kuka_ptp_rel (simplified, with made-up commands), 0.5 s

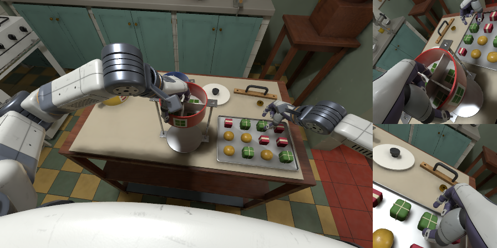R joints 49 68 -68 115 43 -47 63, 530 -260 76, 4 24 -97, 100 0 4, 30, tips 15 16 125, 15 78 125, 6 44 74, -10 40 66, -21 39 60. L joints 61 41 -55 137 55 -92 47, 420 77 225, 1 0 -100, -83 56 -1, 48, tips 15 -4 125, 15 -90 126, 6 -45 63, -10 -43 56, -22 -42 51. Torso joints 743. Base. Head 7 56. Camera 121 9 602, 56 7 -83, 13 -99 0

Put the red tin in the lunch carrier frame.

R: PTP_REL {A1 0.01, A2 -0.02, A3 0.01, A4 0.02, A5 -0.01, A6 -0.05, A7 0.01}
R: GRIP(29.4)
L: PTP_REL {A1 -5.52, A2 1.47, A3 -3.30, A4 -0.21, A5 -6.85, A6 4.56, A7 -1.15}
L: GRIP(32.8)
